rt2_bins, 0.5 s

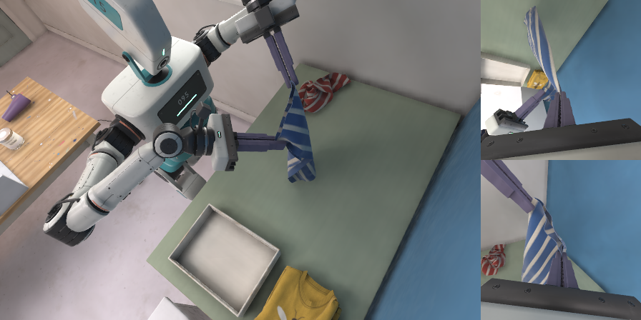R 534 -31 426, 63 63 -44, 72 -70 3, 3. L 508 77 518, 61 -36 -71, 71 65 27, 3. Base. Camera 770 -321 1004, -43 30 -85, 80 57 -20

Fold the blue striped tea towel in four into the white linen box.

0 107 110 159 115 141 156 255 115 128 130 119 124 78 244 128 128 128
